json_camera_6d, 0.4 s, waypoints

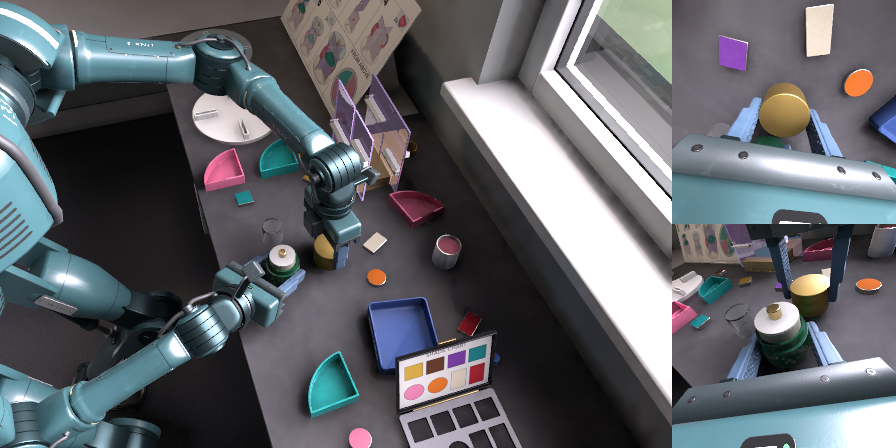R -92 75 1022, 49 -39 78, 84 46 -30, 57. L -12 43 1042, -5 61 79, 49 71 -51, 57. Base. Camera 1631, 5 -61 -79
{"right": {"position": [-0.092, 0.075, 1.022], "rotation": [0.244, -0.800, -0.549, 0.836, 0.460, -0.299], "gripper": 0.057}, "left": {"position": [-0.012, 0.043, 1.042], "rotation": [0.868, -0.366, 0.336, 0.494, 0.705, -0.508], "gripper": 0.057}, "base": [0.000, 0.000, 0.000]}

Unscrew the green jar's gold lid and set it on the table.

{"right": {"position": [-0.092, 0.075, 1.022], "rotation": [0.245, -0.799, -0.549, 0.835, 0.461, -0.299], "gripper": 0.048}, "left": {"position": [-0.012, 0.045, 1.044], "rotation": [0.872, -0.360, 0.332, 0.487, 0.708, -0.512], "gripper": 0.070}, "base": [0.000, 0.000, 0.000]}
